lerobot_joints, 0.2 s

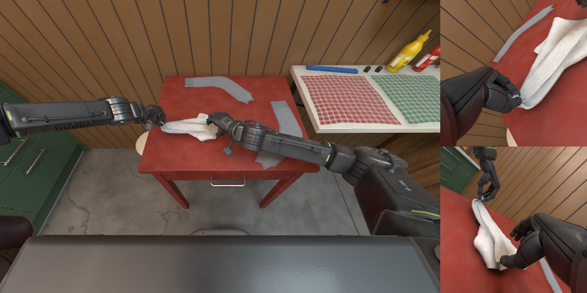R joints 52 36 -79 112 7 -37 57, 514 27 868, 37 34 -87, 64 58 50, 39, tips 13 13 105, 17 66 106, 3 65 105, -10 66 102, -23 68 92. L joints 98 58 -125 106 46 -29 57, 551 241 853, 8 -3 -100, -94 34 -9, 1, tips 15 -36 103, 18 -49 105, 3 -49 105, -11 -43 102, -23 -46 92. Torso joints 691. Base. Head 0 57. Camera 123 1 1347, 54 0 -84, 0 -100 0
{"right_j1.pos": 52.1, "right_j2.pos": 36.3, "right_j3.pos": -79.1, "right_j4.pos": 111.6, "right_j5.pos": 6.9, "right_j6.pos": -36.9, "right_j7.pos": 56.9, "right_grip.pos": 49, "right_thumb_x.pos": 12.7, "right_thumb_y.pos": 13.3, "right_thumb_z.pos": 104.6, "right_index_x.pos": 17.5, "right_index_y.pos": 65.5, "right_index_z.pos": 105.6, "right_middle_x.pos": 3.4, "right_middle_y.pos": 65.2, "right_middle_z.pos": 105.4, "right_ring_x.pos": -10.5, "right_ring_y.pos": 65.8, "right_ring_z.pos": 102.3, "right_little_x.pos": -23.1, "right_little_y.pos": 67.8, "right_little_z.pos": 91.9, "left_j1.pos": 98.0, "left_j2.pos": 58.4, "left_j3.pos": -124.6, "left_j4.pos": 106.2, "left_j5.pos": 46.3, "left_j6.pos": -29.3, "left_j7.pos": 57.2, "left_grip.pos": 1, "left_thumb_x.pos": 14.6, "left_thumb_y.pos": -35.9, "left_thumb_z.pos": 102.8, "left_index_x.pos": 17.6, "left_index_y.pos": -48.5, "left_index_z.pos": 105.0, "left_middle_x.pos": 3.1, "left_middle_y.pos": -49.4, "left_middle_z.pos": 105.5, "left_ring_x.pos": -10.6, "left_ring_y.pos": -43.3, "left_ring_z.pos": 102.1, "left_little_x.pos": -23.4, "left_little_y.pos": -45.5, "left_little_z.pos": 91.9, "t1.pos": 690.7, "forward.pos": 0.0, "left.pos": 0.0, "turn_left.pos": 0.0, "pan.pos": 0.1, "tilt.pos": 57.2}

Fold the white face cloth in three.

{"right_j1.pos": 49.6, "right_j2.pos": 35.6, "right_j3.pos": -78.8, "right_j4.pos": 109.2, "right_j5.pos": 4.4, "right_j6.pos": -34.8, "right_j7.pos": 57.1, "right_grip.pos": 50, "right_thumb_x.pos": 12.7, "right_thumb_y.pos": 12.5, "right_thumb_z.pos": 104.6, "right_index_x.pos": 17.5, "right_index_y.pos": 64.8, "right_index_z.pos": 105.6, "right_middle_x.pos": 3.4, "right_middle_y.pos": 65.2, "right_middle_z.pos": 105.4, "right_ring_x.pos": -10.5, "right_ring_y.pos": 65.7, "right_ring_z.pos": 102.3, "right_little_x.pos": -23.1, "right_little_y.pos": 67.7, "right_little_z.pos": 91.9, "left_j1.pos": 98.0, "left_j2.pos": 58.4, "left_j3.pos": -124.6, "left_j4.pos": 106.2, "left_j5.pos": 46.3, "left_j6.pos": -29.3, "left_j7.pos": 57.2, "left_grip.pos": 0, "left_thumb_x.pos": 13.8, "left_thumb_y.pos": -45.1, "left_thumb_z.pos": 99.2, "left_index_x.pos": 17.4, "left_index_y.pos": -41.1, "left_index_z.pos": 102.3, "left_middle_x.pos": 3.4, "left_middle_y.pos": -45.2, "left_middle_z.pos": 103.5, "left_ring_x.pos": -10.6, "left_ring_y.pos": -44.1, "left_ring_z.pos": 102.1, "left_little_x.pos": -23.3, "left_little_y.pos": -45.5, "left_little_z.pos": 91.9, "t1.pos": 690.7, "forward.pos": 0.1, "left.pos": -0.1, "turn_left.pos": 0.0, "pan.pos": 0.2, "tilt.pos": 57.3}
